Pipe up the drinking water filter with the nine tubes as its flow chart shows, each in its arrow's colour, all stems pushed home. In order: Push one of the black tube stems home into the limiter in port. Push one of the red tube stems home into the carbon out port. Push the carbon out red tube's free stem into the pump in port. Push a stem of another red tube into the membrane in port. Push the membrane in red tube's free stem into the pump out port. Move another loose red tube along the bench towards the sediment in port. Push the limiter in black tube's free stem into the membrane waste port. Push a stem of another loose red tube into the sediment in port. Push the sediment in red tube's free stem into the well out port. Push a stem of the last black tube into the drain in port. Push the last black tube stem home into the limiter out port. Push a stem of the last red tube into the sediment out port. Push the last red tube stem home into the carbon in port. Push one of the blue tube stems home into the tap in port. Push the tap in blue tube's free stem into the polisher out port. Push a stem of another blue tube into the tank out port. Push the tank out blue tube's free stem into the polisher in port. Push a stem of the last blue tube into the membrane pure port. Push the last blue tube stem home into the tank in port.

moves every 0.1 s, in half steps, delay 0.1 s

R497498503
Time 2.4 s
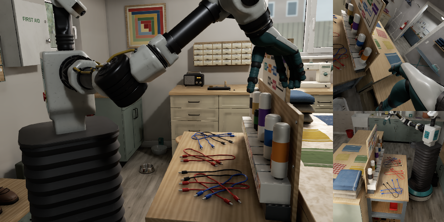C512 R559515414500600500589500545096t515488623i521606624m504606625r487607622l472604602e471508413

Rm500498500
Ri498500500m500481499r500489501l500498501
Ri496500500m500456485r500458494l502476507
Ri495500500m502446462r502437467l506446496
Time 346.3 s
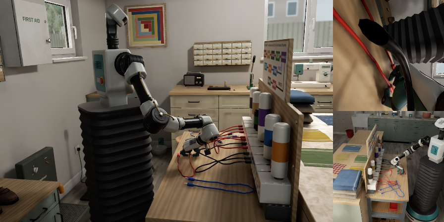C512 R527639616504581558400499509011t517528606i518565607m506544575r490541567l479539560e483571557

R502500501i500495500
Rt501503500i501495500
Ri501495500
Rt501502500i501495500
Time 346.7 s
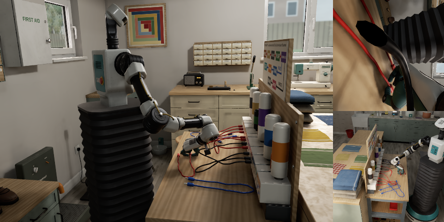C512 R527639616504581558400498509005t517533606i518561607m506544574r490541567l479539560e483571557

Rt500497500
Ri500496501
Ri500496501
hold
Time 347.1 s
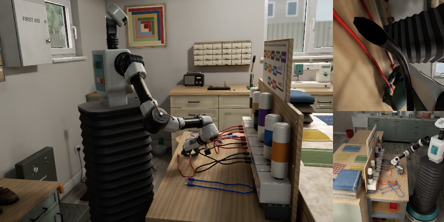C512 R527639616504581558400498509003t517532606i519557607m506544575r490541567l479539560e483571557

R502502501t501499500i501496500
Rt501506498i501495498m500500499r500500499l500500499
Rt502517492i503487491m500500497r500500497l500500497
Rt503526485i504480484
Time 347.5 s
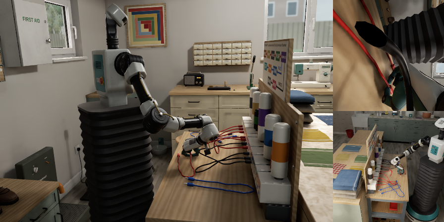C512 R527639616504581558400499509001t517532606i519553607m506544574r490541566l479539560e483571557

Rt503525483i505478482m500500497r500500497l501500497
Rt503524484i505479484m500500497r500500497
Rm500500497r500500497l501500498
Ri505478483m500500497r500500497l500500498
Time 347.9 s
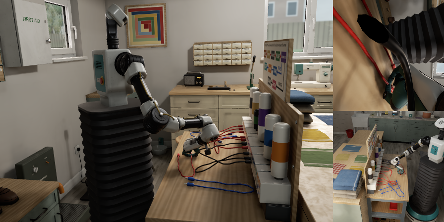C512 R527639616504581558400499509000t519538604i520551605m506544570r490540562l479539556e483571558

Rt503524483m500500497r500500497l500500498
Ri506477482m500500497l500500498
Rm500500497r500501497l500501498
Rt503525482m500500497l500501498
R500498503m500501498
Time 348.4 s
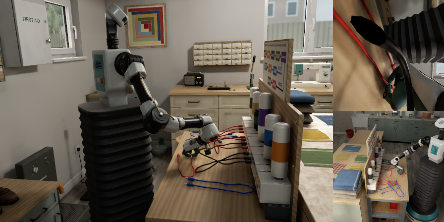C512 R527639616504581558400499509000t519538605i520551606m507544565r490540558l479540553e483571557

R499478504i506477481m500501498r500501499l500501499
R503454505500502500500
R522428508499510502500t503524482i506477481r499501499l500501499
R546414508499520502500t502521486i505480485m500501499r499501498l500501499
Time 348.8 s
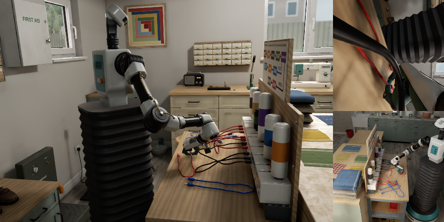C512 R527636616504581558400499509000t519538605i519550606m507545563r490542557l478541551e484568555

R579408512499534504500t502517490i504483489m500501498l500501498
R602414516499544504500t501514493i503487492r500501499l500501499
R614428521499552507500m499500500
R613442528499558507500t501517490i503485489m500500501l500500501
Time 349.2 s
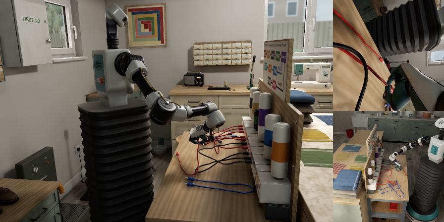C512 R541620617513582555404497528000t519537607i519550607m507546561r490543555l478543550e493557550

R604462536502564507500t502520487i504482486
R594478541503568505500t503522484i505480483l501499501
R580492545503568505500t503525482i505478481m500499501r500500501
R573500547505568504500t503527480i506477479
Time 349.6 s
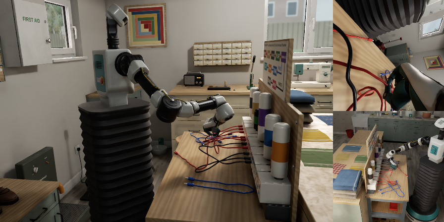C512 R562612623530583547423492563000t519537607i520550608m507546562r490543555l478542550e498557553

R568506550505568504500t503528478i506476477
R565510550506568502500
R561514552506568502500
R558516552507566501500
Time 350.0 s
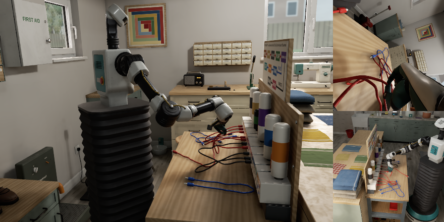C512 R576613631544584533458487590000t519538607i519550607m507545562r490543556l478542551e497565560

R555518552506566500500
R552518550506564500500
R543518545504556498500
R536516538504548498500t504527478
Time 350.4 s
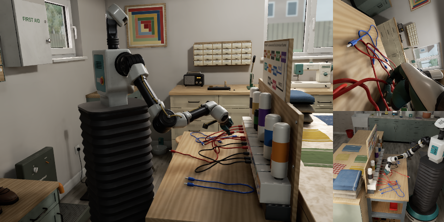C512 R588616640553584515499482598000t519538607i519550607m507545562r490543556l478542551e492577576

R527512531503538497500
R517510523503528497500
R510506513500516497500t503526480i506476479
Rt503524483i505478482r500501499
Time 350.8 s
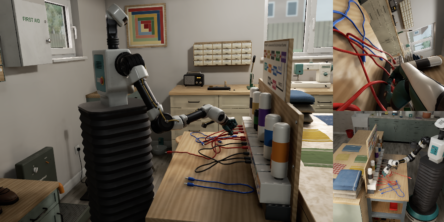C512 R594619645555583504525479595000t519538607i519550607m507545562r490543556l478542551e489584590

Rt502520486i504481485m500501499r500501498l500501499
Rt501516490i503485489m500501498
Rt501514491i503486490m500501499
Rt501515491r500500501
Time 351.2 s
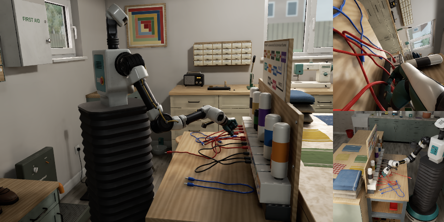C512 R595620646556583502527480594000t518538607i520550608m507546561r490544555l478543550e489584592

Rm500500501l500499501
R503496503502504504500
R509496502504508511500m500499501
R516496503505508512500l501500500
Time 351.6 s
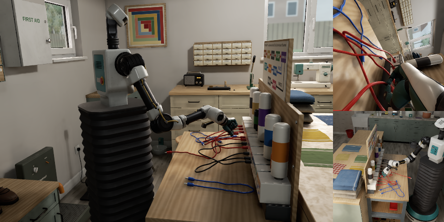C512 R595620646555583502528480594000t518537607i519550608m507546562r490543556l478542551e489584593

R520496501505506512500
R520496498503504508500
R515496497
R513496498
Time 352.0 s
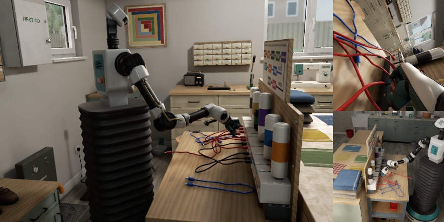C512 R598620646549587502534479592000t518537607i519550608m507545562r490544556l478542551e494582595

R510498498
R510496498498500499500
R507496498498500496500
R508494499496502489500t502518489i504484488
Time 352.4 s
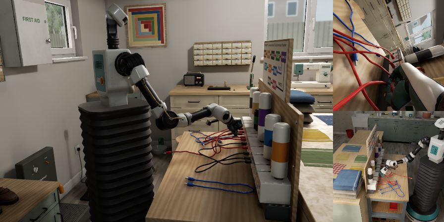C512 R600620646548588502534479592000t518537607i519550608m507545562r490544556l478542551e496581595

R513494498494504482500t502520487i504482486
R515494497493504481500t503523484i505480483
R521494497491504482500t503525482i506478481
R522494495495504488500t503527479i506477478
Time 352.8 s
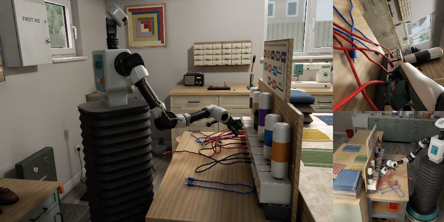C512 R602620645555583499534479592000t519537607i520550607m507545562r490544556l478542551e494582597

R531490492t503528479i506476478
R535488490
R535488490
Rt503527480
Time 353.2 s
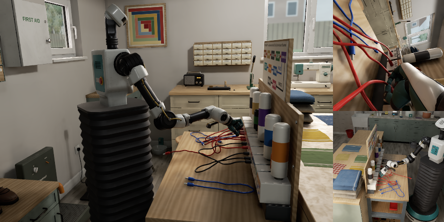C512 R604620645558581496534479592000t519538606i520550606m507545562r490544556l478542551e495582598

hold
R515490495
R501492498
R497494500
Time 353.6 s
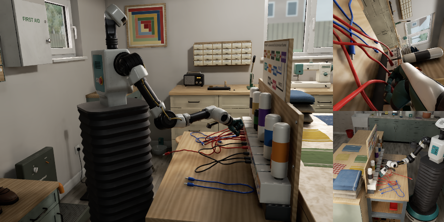C512 R604620645559581496534479592000t519538606i520550606m507545562r490544556l478542550e494582598

hold
hold
hold
hold
